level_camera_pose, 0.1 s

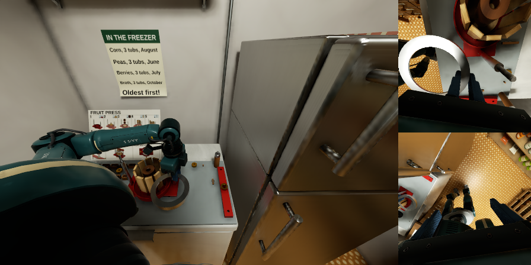R 288 70 22, -1 100 0, 77 1 -64, 110. L -88 426 339, 0 100 0, 24 -1 97, 17. Base. Head 34 34. Camera 586, 0 55 83, 100 0 0
R572518255499600500577501436110 L478607335500600500524499597017 B500500500 E500500

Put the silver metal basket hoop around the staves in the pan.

L465603337500600500524500597000 E499500
